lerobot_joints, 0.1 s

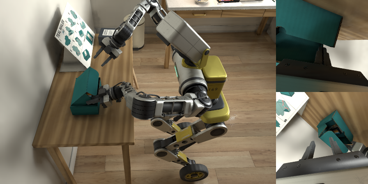R joints 138 36 -116 111 86 -60 16, 510 -107 202, 69 12 -72, -66 51 -55, 47. L joints 117 22 -127 114 28 -72 122, 568 86 92, 94 3 -34, -5 100 -6, 2. Torso joints 204. Base. Camera 357 860 985, -4 -68 -73, -100 6 0
{"right_j1.pos": 137.6, "right_j2.pos": 36.1, "right_j3.pos": -116.2, "right_j4.pos": 111.3, "right_j5.pos": 85.8, "right_j6.pos": -59.9, "right_j7.pos": 15.8, "right_grip.pos": 43, "left_j1.pos": 116.8, "left_j2.pos": 21.9, "left_j3.pos": -127.0, "left_j4.pos": 113.7, "left_j5.pos": 27.7, "left_j6.pos": -71.9, "left_j7.pos": 122.2, "left_grip.pos": 2, "t1.pos": 203.6, "forward.pos": 0.0, "left.pos": 0.0, "turn_left.pos": 0.0}

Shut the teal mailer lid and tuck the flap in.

{"right_j1.pos": 135.7, "right_j2.pos": 30.3, "right_j3.pos": -114.5, "right_j4.pos": 105.1, "right_j5.pos": 91.1, "right_j6.pos": -62.4, "right_j7.pos": 4.8, "right_grip.pos": 43, "left_j1.pos": 116.7, "left_j2.pos": 21.8, "left_j3.pos": -127.0, "left_j4.pos": 113.7, "left_j5.pos": 27.4, "left_j6.pos": -72.3, "left_j7.pos": 122.5, "left_grip.pos": 0, "t1.pos": 203.6, "forward.pos": 0.0, "left.pos": 0.0, "turn_left.pos": 0.0}
